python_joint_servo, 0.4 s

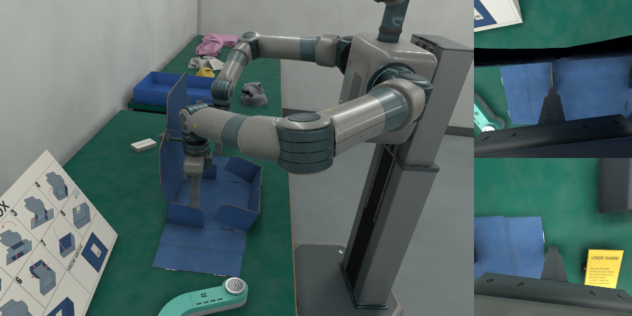R joints 84 38 -106 110 -102 73 -87, 540 -178 12, 0 0 -100, -31 -95 0, 0. L joints 91 47 -103 102 88 -78 53, 602 281 88, 0 0 -100, -4 -100 0, 0. Torso joints 688. Base. Camera 548 1133 715, -6 -87 -48, -100 2 8
right.servo_j([1.458, 0.664, -1.846, 1.925, -1.782, 1.282, -1.525])
right.gripper.move(0.000)
left.servo_j([1.585, 0.820, -1.798, 1.777, 1.535, -1.359, 0.923])
left.gripper.move(0.000)
torso.move(0.688)
base.move(0.000, 0.000, 0.000)

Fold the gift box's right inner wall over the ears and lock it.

right.servo_j([1.454, 0.633, -1.842, 1.903, -1.776, 1.286, -1.517])
left.servo_j([1.569, 0.813, -1.801, 1.757, 1.527, -1.344, 0.911])
